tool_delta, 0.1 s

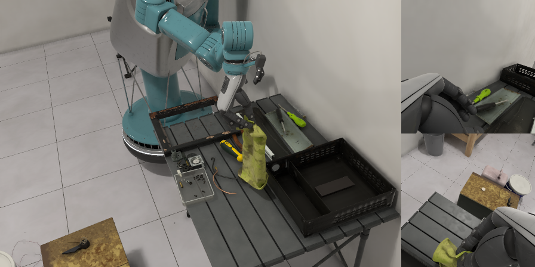R 60 625 815, 51 85 -8, -83 47 -29, 0, tips 11 38 125, 21 49 125, 3 53 128. L 109 808 1318, -7 61 -79, -99 5 13, 20, tips 15 -29 124, 21 -64 125, 4 -64 125. Camera 906, -6 62 78, 100 10 0

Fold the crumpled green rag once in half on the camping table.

R500500502500500500500t509540479i498477488m502483491 L499500501500500500500i500500500m500500500
